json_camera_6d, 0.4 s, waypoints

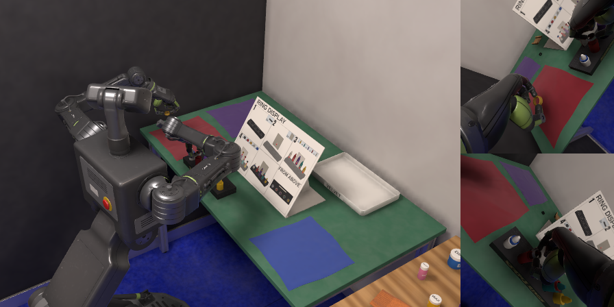R -124 7 2130, 15 82 55, 67 -49 55, 8, tips 17 31 106, 18 64 107, 6 44 68, -10 42 60, -22 40 54. L -266 -166 2239, 0 72 69, -99 11 -11, 9, tips 17 -30 107, 18 -63 107, 6 -44 67, -10 -41 60, -21 -40 54. Base. Camera 1347, 1 -81 -59
{"right": {"position": [-0.124, 0.007, 2.130], "rotation": [-0.723, -0.287, 0.629, 0.675, -0.489, 0.553], "gripper": 0.008, "thumb": [0.017, 0.031, 0.106], "index": [0.018, 0.064, 0.107], "middle": [0.006, 0.044, 0.068], "ring": [-0.010, 0.042, 0.060], "little": [-0.022, 0.040, 0.054]}, "left": {"position": [-0.266, -0.166, 2.239], "rotation": [0.155, 0.686, -0.711, -0.988, 0.107, -0.112], "gripper": 0.009, "thumb": [0.017, -0.030, 0.107], "index": [0.018, -0.063, 0.107], "middle": [0.006, -0.044, 0.067], "ring": [-0.010, -0.041, 0.060], "little": [-0.021, -0.040, 0.054]}, "base": [0.000, 0.000, 0.000]}

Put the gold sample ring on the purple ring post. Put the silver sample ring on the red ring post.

{"right": {"position": [-0.124, 0.015, 2.135], "rotation": [-0.723, -0.287, 0.628, 0.674, -0.491, 0.552], "gripper": 0.005, "thumb": [0.017, 0.033, 0.105], "index": [0.018, 0.062, 0.106], "middle": [0.006, 0.044, 0.067], "ring": [-0.010, 0.042, 0.060], "little": [-0.021, 0.040, 0.053]}, "left": {"position": [-0.266, -0.166, 2.238], "rotation": [0.155, 0.683, -0.714, -0.988, 0.106, -0.113], "gripper": 0.005, "thumb": [0.018, -0.032, 0.106], "index": [0.018, -0.061, 0.106], "middle": [0.006, -0.044, 0.067], "ring": [-0.010, -0.041, 0.059], "little": [-0.021, -0.040, 0.054]}, "base": [0.000, 0.000, 0.000]}
